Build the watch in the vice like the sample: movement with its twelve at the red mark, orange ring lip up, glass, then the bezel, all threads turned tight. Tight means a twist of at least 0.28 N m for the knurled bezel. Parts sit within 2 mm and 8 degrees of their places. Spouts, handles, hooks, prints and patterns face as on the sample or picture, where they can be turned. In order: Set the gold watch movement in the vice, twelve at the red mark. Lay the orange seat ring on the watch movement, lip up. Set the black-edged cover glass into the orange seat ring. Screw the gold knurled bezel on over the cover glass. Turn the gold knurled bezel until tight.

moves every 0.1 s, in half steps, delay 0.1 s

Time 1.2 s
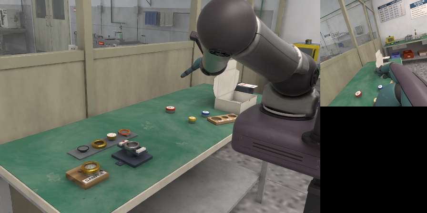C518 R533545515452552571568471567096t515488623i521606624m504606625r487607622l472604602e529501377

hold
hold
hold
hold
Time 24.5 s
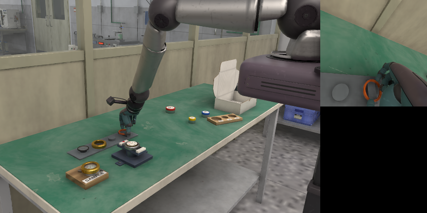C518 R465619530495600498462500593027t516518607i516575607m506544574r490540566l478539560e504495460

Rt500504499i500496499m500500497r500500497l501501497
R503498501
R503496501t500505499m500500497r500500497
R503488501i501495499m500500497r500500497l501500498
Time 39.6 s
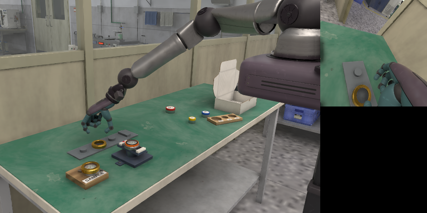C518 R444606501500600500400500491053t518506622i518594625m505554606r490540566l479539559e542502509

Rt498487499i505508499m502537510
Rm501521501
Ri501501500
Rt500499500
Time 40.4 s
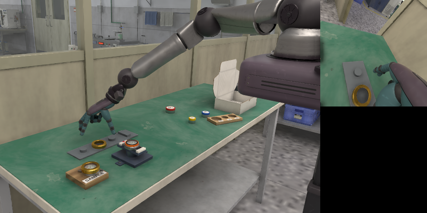C518 R444606501500600500400500491096t515488623i524606624m506606626r490540566l479539559e542502509

R503564498t500513501i500487501m500489500
R503550501t500505500i500489500m500488500
R502532499t500506500i500496500m500494500
R502520499t500504500i500497500m500495500
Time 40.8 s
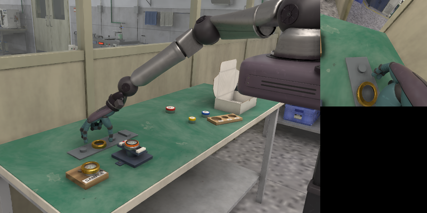C518 R444615501500600500400500491075t515502624i524591626m506592625r490540566l479539559e542510507

Rt500506500m500499500
Rt500501500i500501500
Ri500499500m500499500
hold
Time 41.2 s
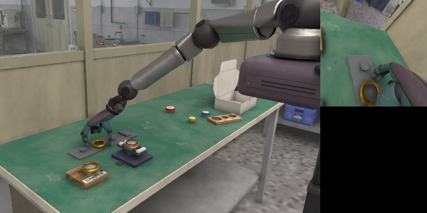C518 R444617501500600500400500491068t515505624i524589626m506588625r490540566l479539559e542512507

hold
Rt500505500i500496500m500495500
Ri500496500
Rt500505500i500496500m500495500
Rt500504500i500496500m501495500
Rt500504500i500495500m501495500
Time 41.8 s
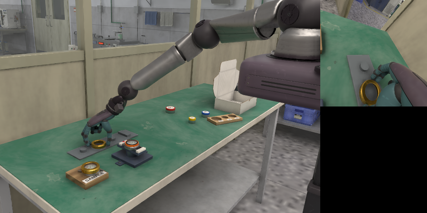C518 R444617501500600500400500491058t515511624i524584626m506583625r490540566l479539559e542512507

Rt500504500m500495500
Rt500504500i500495500m499500500
Rt500499500i500495500m500501500
Rt499500500i500499500m500499500
Rt500511499i499495499m500494499r500500499l500500499
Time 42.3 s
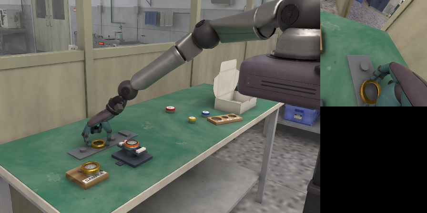C518 R444617501500600500400500491054t515511624i524579626m506581625r490540566l479539559e542512507

Rt502524497i499491499m500489498r500500497l500500497
Rt503531494i499487498m500486497l501500497
Ri499486498r500500497
Rt502529493i499484497m500484496r500500497l501501497
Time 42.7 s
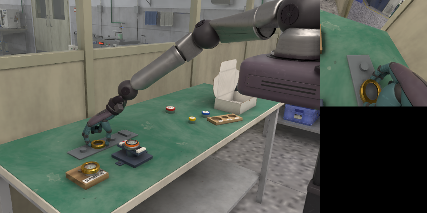C518 R444617501500600500400500491050t515515624i524579625m506579625r490540563l479539557e542512507

hold
Rr500500497
R503496501m499484496r500501497l500500498
R503494501
R502490499500494500500
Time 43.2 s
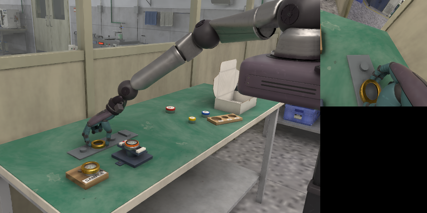C518 R444617501500600500400500491049t515514624i525578625m506579625r490540559l479540553e542512507

R502488499500480500500t503530493r500501498l500501498
R502486499500468500500
R503482501500458500500
R504476499498452501500r499501499l500501499
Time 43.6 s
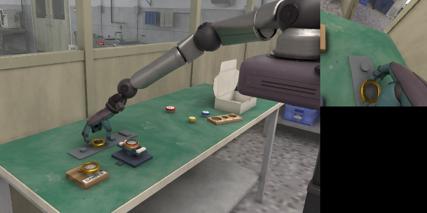C518 R444616501501600500402501480049t515514624i524578625m506579625r490541557l478541551e545517507

R506470498498450501500
R511466495499450503500
R516462492501450502500
R521460488500450500500
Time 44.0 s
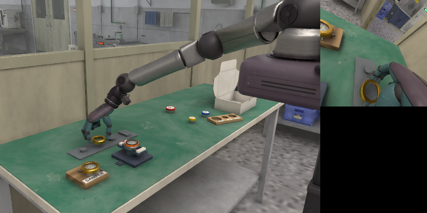C518 R444612501500600500410500457049t516514624i524578625m506579625r490542556l478542551e547521507

R529458485500450500500
R535460481500450500500e506496506
R542460476500450500500
R545466474500448500500
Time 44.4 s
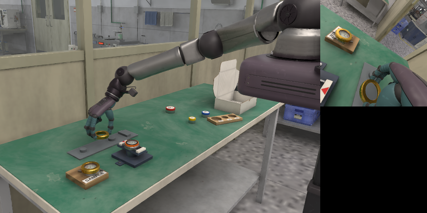C518 R449605498500600500427500431049t516514624i524578625m506579625r490542556l478542551e548520508

R547468473500450500500
R551472473499450498500
R553476471499450498500
R553478471499450498500
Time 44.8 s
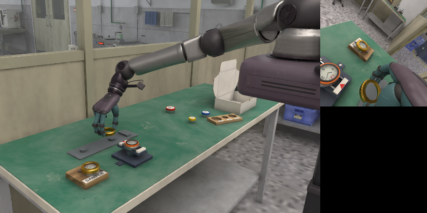C518 R457600494500600500450500413049t516514624i524578625m506579625r490542556l478542551e550518510

R553480471500450500500e503496505
R552482470500450500500
R555486470500450500500
R555488470499450498500
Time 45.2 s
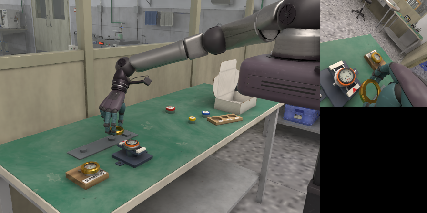C518 R465597489500600500476500403049t516514624i524578625m506579625r490542556l478542551e551517511

R553490471499450498500
R549492472499450498500
R545496474500450500500
R540500478500452500500e487500495
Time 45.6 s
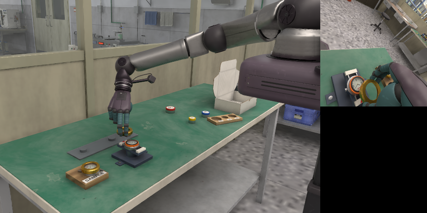C518 R472596485500600500501500400049t516514624i524578625m506579625r490542556l478542551e551515511

R535506481500454500500e484504491
R526512485500464500500
R516516492500478500500
R508516497
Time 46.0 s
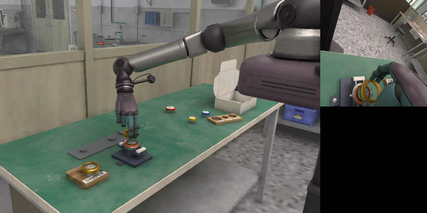C518 R478597482500600500529500404049t516514624i524578625m506579625r490542556l478542551e549515510

hold
hold
R502500499
hold
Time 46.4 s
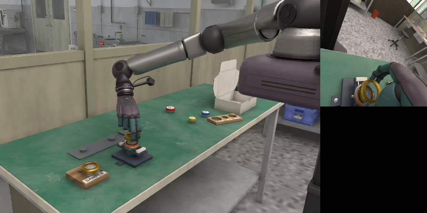C518 R479599482500600500531500405049t516514624i524578625m506579625r490542556l478542551e549516510

hold
R501512502
R499524503
R499526503
R499520503
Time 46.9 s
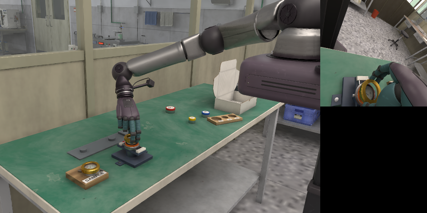C518 R478602482500600500531500405049t516514624i524578625m506579625r490542556l478542551e548517509

R500512500
R502510499
R503508498
R504508499
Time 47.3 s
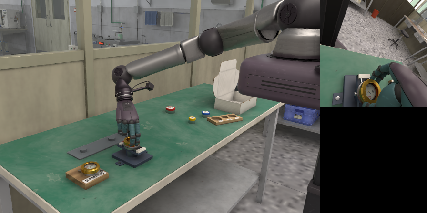C518 R478604482500600500531500405049t516514624i524578625m506579625r490542556l478542551e547518508

R504506499
R504506499
hold
hold
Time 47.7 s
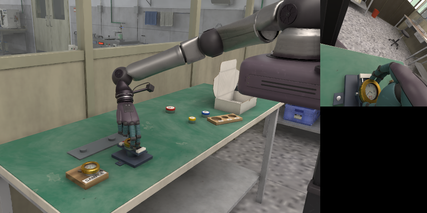C518 R478605482500600500531500405049t516514624i525578625m506578625r490542556l478542551e547519508

R502502499500544500500e538512518
R502502499500588500500
R502502499500624500500e622514545
R502500499500636500500
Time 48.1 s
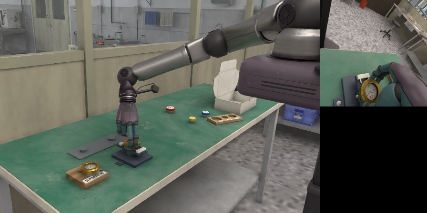C518 R478605482500600501495501400049t516514624i525578625m506578625r490542556l478542551e557520512

R502500499498636501500
R500500500498632501500
R502500499497614502500e539416529
R501500497499592503500e489386519
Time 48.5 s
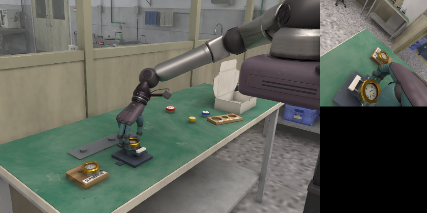C518 R478605482501600501430501429049t516514624i525578625m506578625r490542556l478542551e572514518

R501502497499572503500e437360504
R502504496500562500500t503530493i497485498m500485496r500501500
R503504493497558499500
R504502495497560499500e297322386
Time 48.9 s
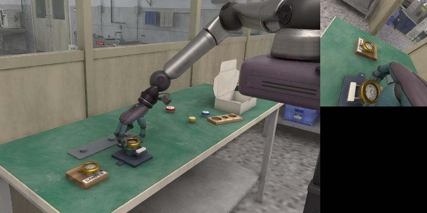C518 R478605482501600500410501457049t514513624i524577625m506578625r490543556l478542551e564496519

R502500499498564501500
R501498504501568502500t509531494i499488498
R501498504503570501500
R502500503504580499500
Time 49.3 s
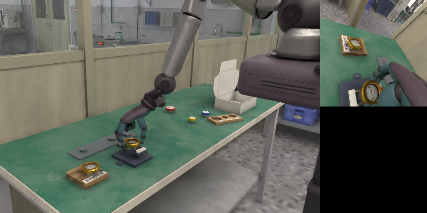C518 R478605482500600498400500495049t513513624i523577625m506578625r490543556l478542551e531470496

R501500502504594499500
R501500502504604499500
R503500501503610501500
R503500501503612501500
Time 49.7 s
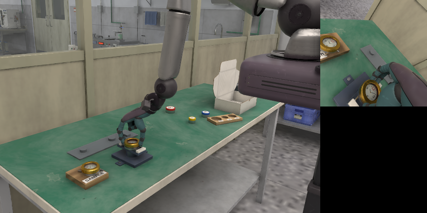C518 R478605482500600499412500547049t516513624i524577625m506578625r490543556l478542551e515466475

R503500501502608499500
R503500501502602499500t504531493i498486498m500486497e454506367
R502498499501596502500e469510400
R499500498501598502500e488514472
